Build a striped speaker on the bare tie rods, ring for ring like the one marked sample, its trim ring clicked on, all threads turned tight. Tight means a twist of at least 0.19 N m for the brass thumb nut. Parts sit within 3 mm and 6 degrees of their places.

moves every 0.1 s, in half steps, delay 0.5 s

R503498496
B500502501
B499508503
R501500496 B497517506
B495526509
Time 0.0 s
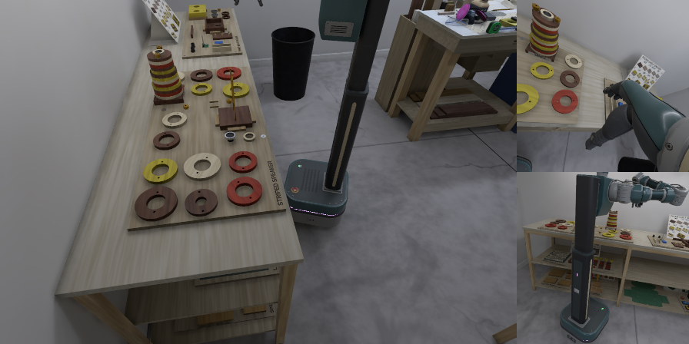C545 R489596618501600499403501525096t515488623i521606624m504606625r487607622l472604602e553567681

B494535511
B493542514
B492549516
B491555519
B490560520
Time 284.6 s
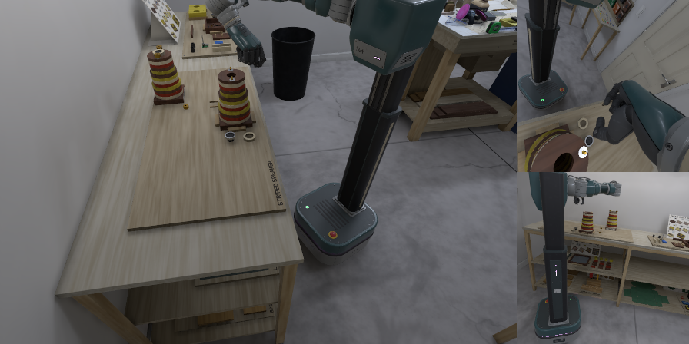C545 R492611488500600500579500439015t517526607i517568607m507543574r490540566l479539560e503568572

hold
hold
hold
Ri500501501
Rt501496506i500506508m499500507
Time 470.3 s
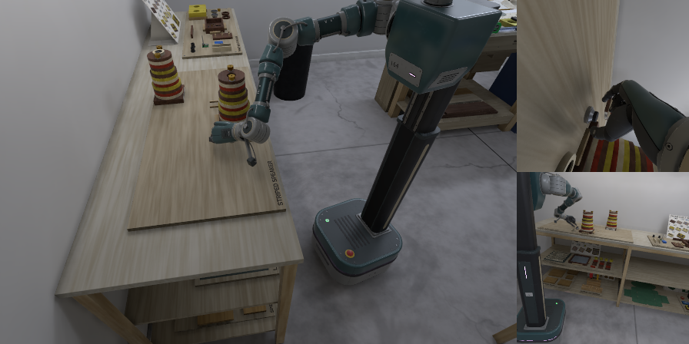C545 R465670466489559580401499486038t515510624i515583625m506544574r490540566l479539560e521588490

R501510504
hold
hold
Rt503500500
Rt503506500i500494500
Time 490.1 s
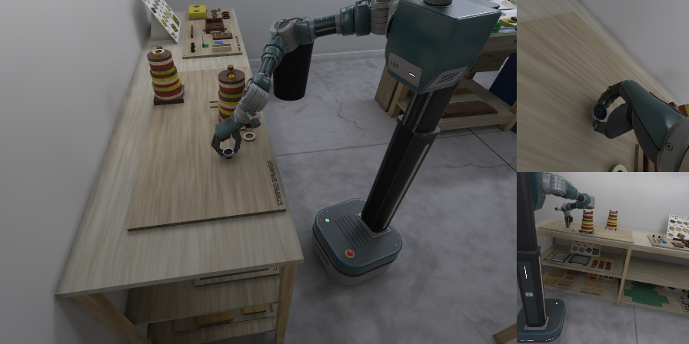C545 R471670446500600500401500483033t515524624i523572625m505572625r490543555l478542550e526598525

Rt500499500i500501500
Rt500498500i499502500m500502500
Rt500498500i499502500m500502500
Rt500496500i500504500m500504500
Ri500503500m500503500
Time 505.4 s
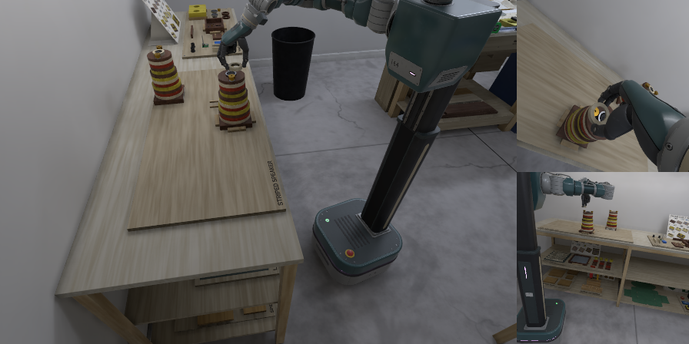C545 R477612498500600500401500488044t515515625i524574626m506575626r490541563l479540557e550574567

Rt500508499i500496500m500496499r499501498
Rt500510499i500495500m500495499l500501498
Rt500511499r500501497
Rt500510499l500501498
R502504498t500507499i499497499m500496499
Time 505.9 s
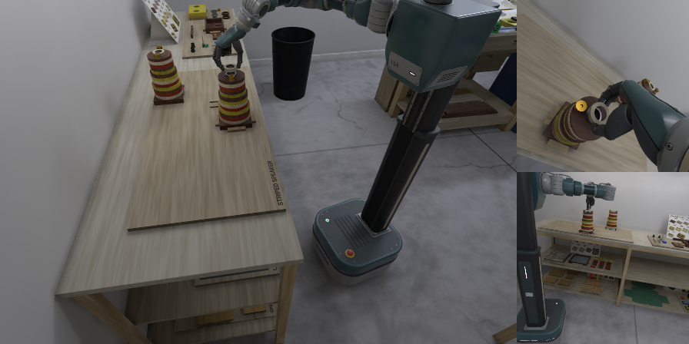C545 R473618506500600500401500486043t516516625i523574625m506575625r490541561l478540555e553575570

R502516498t500505499m500497499l501499500
R502522498t500504500i499498500m500497500r500500502l501499502
R504518499i500498500m500498500r500499503
R504510499t501508499i500497499m500497499
Rt501507499i500497499
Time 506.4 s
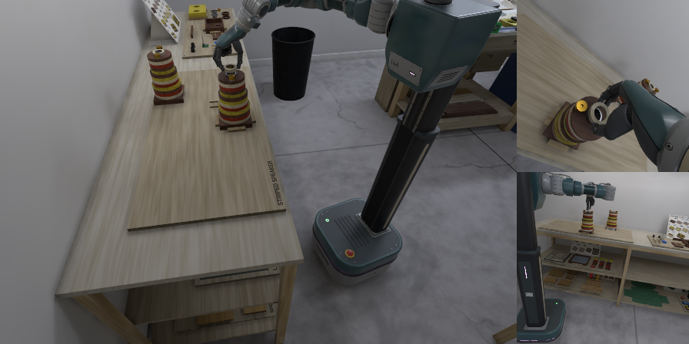C545 R473618505500600500401500487042t515517625i524574626m506574625r490542558l478542553e553575570

R502500498t501505499i500498500m500497499
Rt500505499
Rt500509499i499496500m500496499
R502500498t500510499i499495499m500495499r499501498l500500499
R502502498l500500498
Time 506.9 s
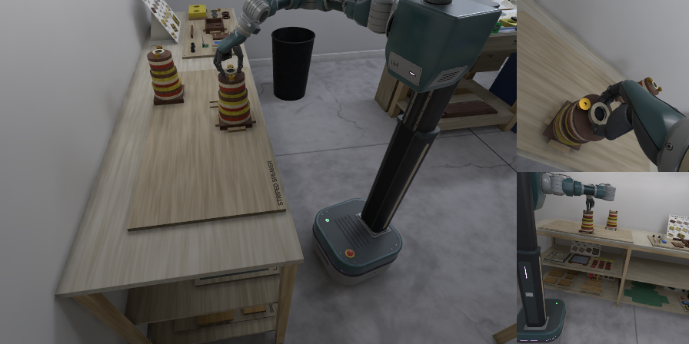C545 R474622505500600500401500486043t515516625i524574626m506575626r490541560l479541554e553576570

Rt500504500i500498500m500498500r500500499l500500499
Rt501500500i500501500m500501500r501499501l500500501
Rt500499500i500502500m500502500
Rt500499500i500502500m500503500
Rt500498500i500503500m500503500
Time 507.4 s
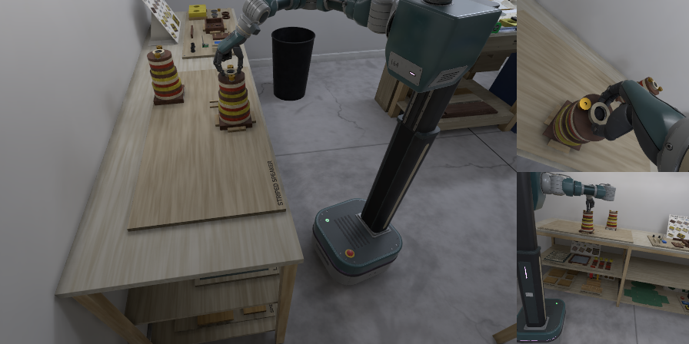C545 R473622505500600500401500486043t515517624i524574626m506574625r490541560l479541554e553576570

Rt500498500i500503500m500503500
Rt500497500i500503500m500503500
Rt500498500i500503500m500503500r500500501
Rt500501500i500503500r499500503l500500502
Rr499500504
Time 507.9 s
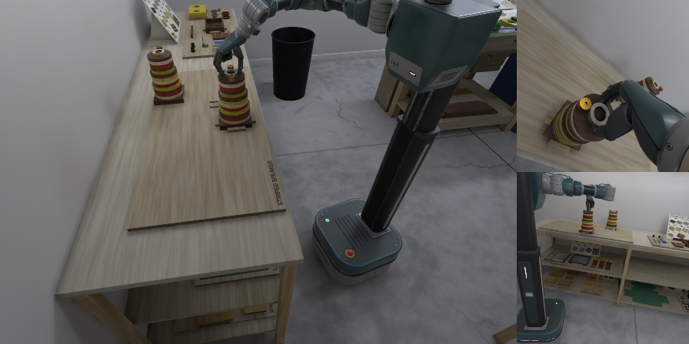C545 R473623505500600500401500487046t516514625i524575626m506576625r491541560l478541554e553576570

Ri500501500r499500504
Rr500500502l500500502
Rr500500502
hold
Rt499500500
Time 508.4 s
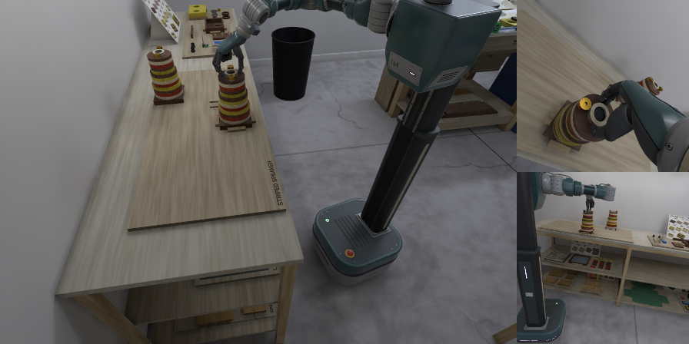C545 R473623505500600500401500486053t516511625i524580626m506580625r491541561l478541555e553576570

R506494499r500500501l501499501
R508486499
R508478499t500505500i500495500m500495500l501499502
R506478499
R504486499t500505500i500495500m500495500
Rt500504500
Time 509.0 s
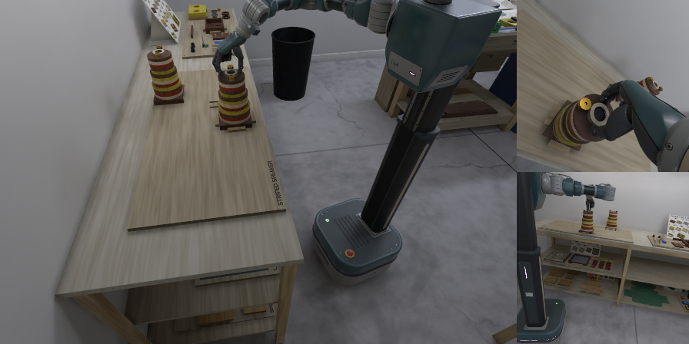C545 R473623505500600500401500486052t516513625i524580626m506580625r490541565l478541558e553576570

Rt501514498i499493499m500494499r500500498l500500498
Rt500503500i500496500m500497500r500499500l500499500
Rt500504500i500495500m500495500
Rt500501500i500499500m500499500r500500501l500500501
Rt501515496i499493498m500493498r500501498l500501499
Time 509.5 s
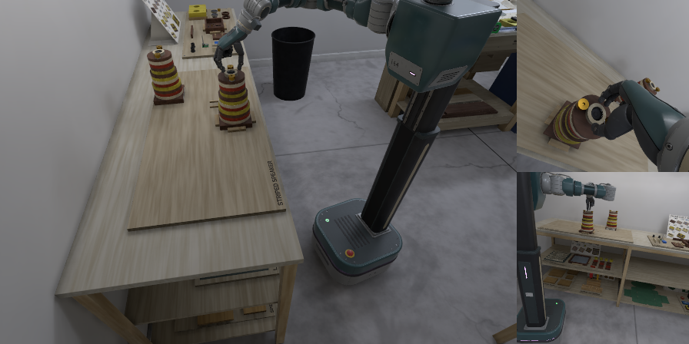C545 R474619506500600500401500486043t515517625i524576626m506576625r490541566l479539560e554576570

Rt500501500i500499500m500499500r500501500l501500500
Rt500510498i500494499m500495499r500500499l501500499
Rt499492502i501502501m500502501r500500501l500500501
R502502498
R502508498r500500501l500500501
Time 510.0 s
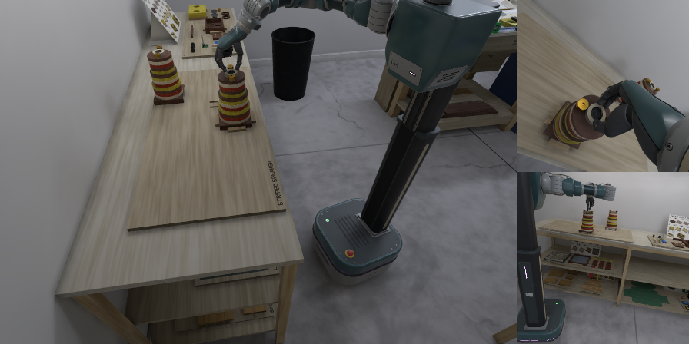C545 R474619506500600500401500487030t515525624i524570625m506570625r490540566l479539559e554576570

R504512499
R504514499t500499500
R504516501
R504522501
Rm501500501
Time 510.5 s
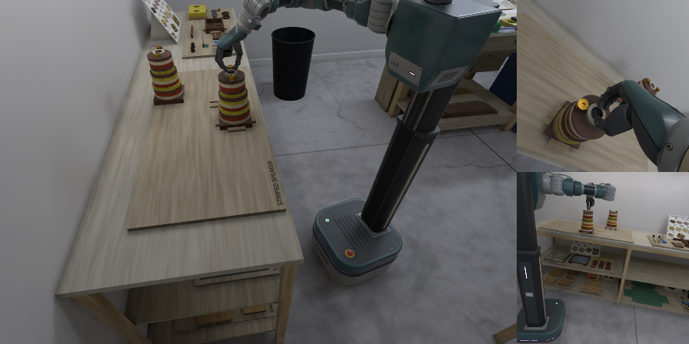C545 R474619506500600500401500486024t515528624i524567625m506568625r490540566l479539559e554576570

R504522501
Rt501503499i499500500
Rt501509499i499498500m500498500r500500497l500500498
R504520499t501513497i499496499m500497499l501500497
R504512501t501514497i499495499m500496499r500500497
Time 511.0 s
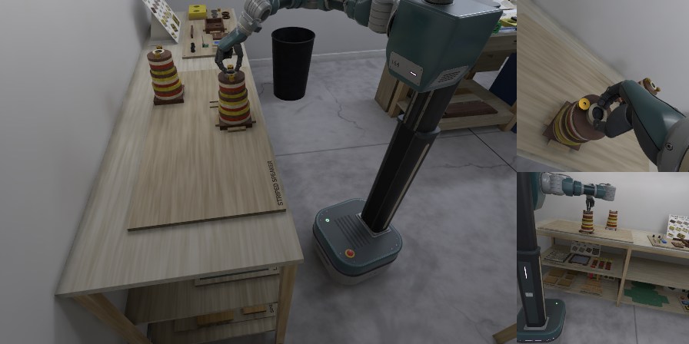C545 R474620506499600499401499486028t515525624i524568625m506568624r490540566l479539560e554576570

R504504501r500500498
R502496500t501509498i500496500m500501500r500500499
R502492500t501502499i500501500m500505501r500500502l500500502
R502490498t500491501i500511501m500513502
Rt500483501i500517501m500516501
Rr500500502l500500501
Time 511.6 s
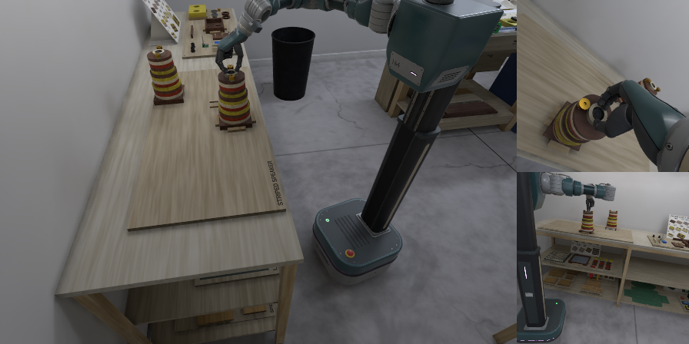C545 R474620505499600499401499486026t514526624i524568625m506565624r490540563l479539557e554576570

Rl500500501
Rm500502500
hold
hold
R502500498
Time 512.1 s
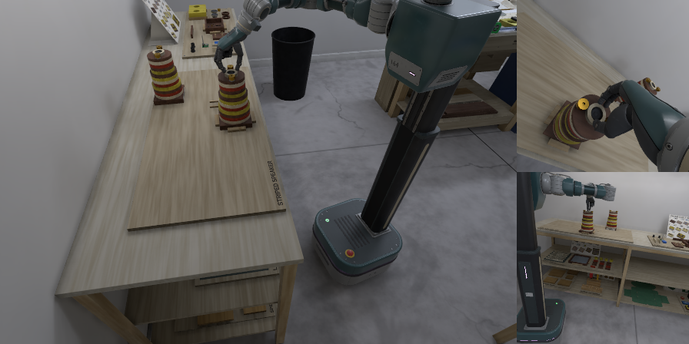C545 R474619506500600500401500486040t515520625i523575625m506575625r490540565l479539559e554576570

R502506498
R502514498t500502500i500498500m500499500
R502518498t500506500m500498500r500500499
R504516499t500501500m500499500r499500500
R504508499
hold
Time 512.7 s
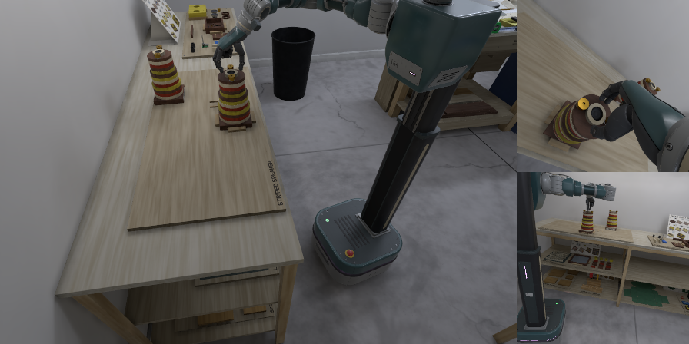C545 R474619506500600500401500486055t515512624i523582626m506582625r490540566l479539560e554576570

Rt500499500
Rt500505500i500495500m500495500r501500500
R502500498t500505500
Ri500495500m500495500
Rt500503500i500498500m500499500
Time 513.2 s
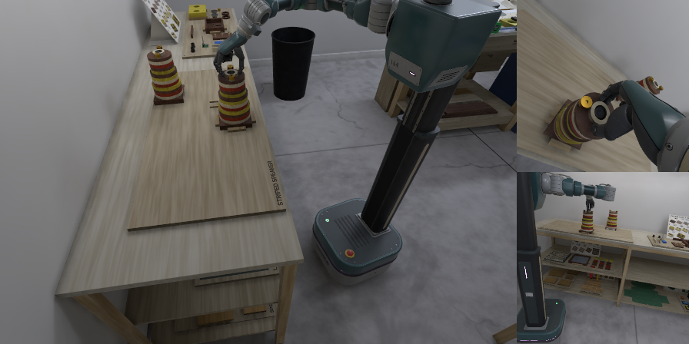C545 R474623506500600500401500486051t515514624i523580626m506580625r490540566l479539560e554577570

Rt501516497i499493498m500494498r500500498l500500498
Rt502528493i499487497m500488496r500500497
R504498499t502529492i499486497m499487496l501500497
R502496498t502522495i499487498m500489497r500500497l501501497
R502494498t501517497i499490499m500491498r500500497
R502492498t501515497i499491499l500500498
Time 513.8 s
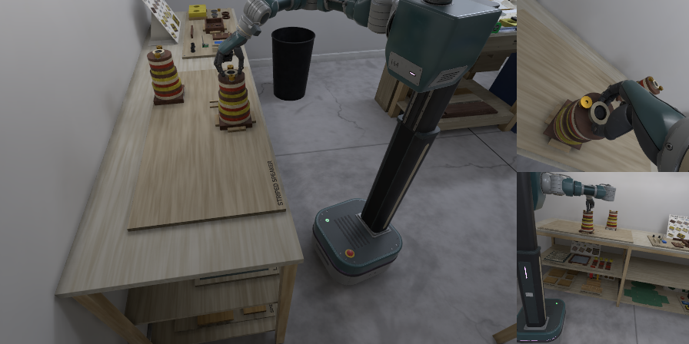C545 R474623506500600500401500487045t515517625i524576626m506576625r490540566l479539560e554577570

R502492498t501512498i499493499m500494499r500500497l500500498
Rt500509498i499494499m500495499l500500498
Rt500507499i499496499m500497499r500500497l500501498
Rt500506499r499501498l500501498
R504494499
